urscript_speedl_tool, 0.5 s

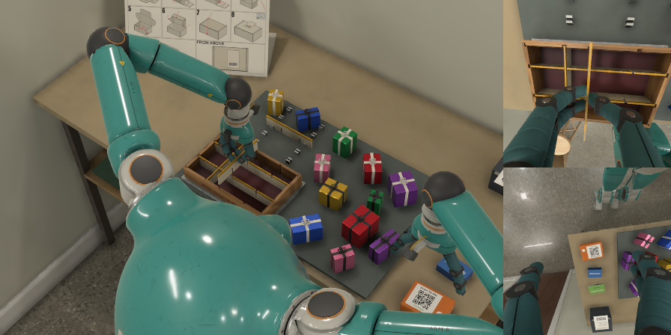R 259 1341 844, -1 100 0, -72 0 70, 126, tips 0 -75 146, 12 74 147, -12 74 147. L -129 1518 1291, -5 100 5, 78 7 -63, 0, tips 0 8 145, 12 -6 146, -12 -6 146. Base. Camera 1620, -5 77 64, 100 6 0

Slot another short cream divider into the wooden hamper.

speedl(in_tool([0.000, 0.000, 0.000, 0.00, 0.00, 0.00]), a=5) # right
rq_move(0) # right
set_thumb([0.000, 0.000, 0.000]) # right
set_index([0.000, 0.000, 0.000]) # right
set_middle([0.000, 0.000, 0.000]) # right
speedl(in_tool([0.000, -0.002, 0.013, -0.04, -0.03, 0.00]), a=5) # left
rq_move(255) # left
set_thumb([0.000, 0.000, 0.000]) # left
set_index([0.000, 0.000, 0.000]) # left
set_middle([0.000, 0.000, 0.000]) # left
set_base([0.000, 0.000, 0.000])
